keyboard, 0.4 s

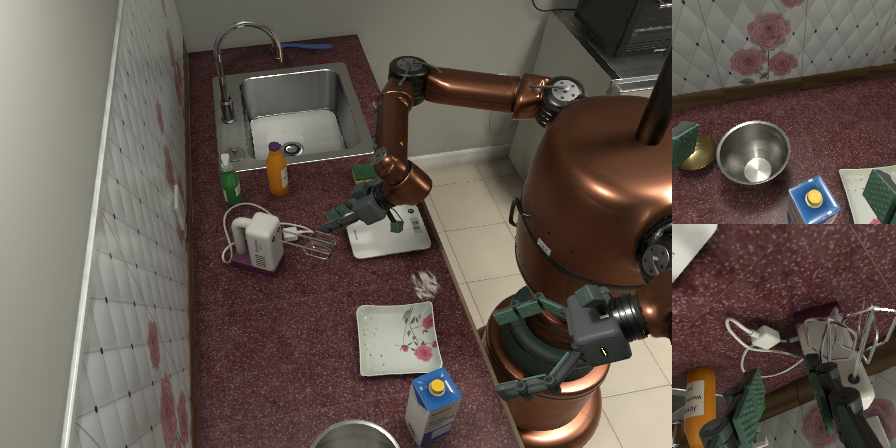R -23 1063 951, -67 71 23, -33 0 -94, 40. L 241 793 432, -82 58 4, 19 21 96, 138. Camera 1231, -1 75 66, 100 1 0

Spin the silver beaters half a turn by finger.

R> a7 r1 s18
